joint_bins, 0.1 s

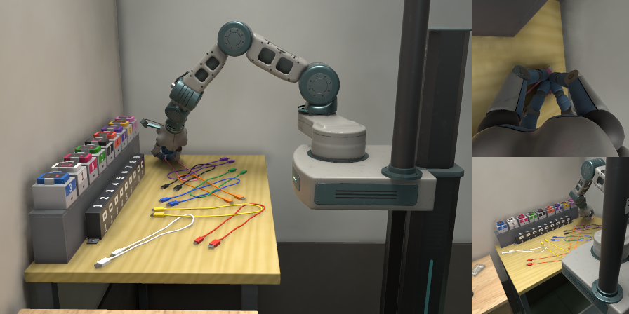R joints 76 -74 54 93 39 7 120, 582 -387 28, 29 -63 -72, -76 -61 23, 11, tips 0 -19 158, 10 0 159, 0 11 159, -11 0 159. Torso joints 588. Base. Camera 267 1257 479, 5 -96 -27, -100 -5 0

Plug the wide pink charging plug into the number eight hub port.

128 128 127 128 128 129 127 0 128 132 125 122 128 123 128 122 123 134 128 123 128 128 128 128
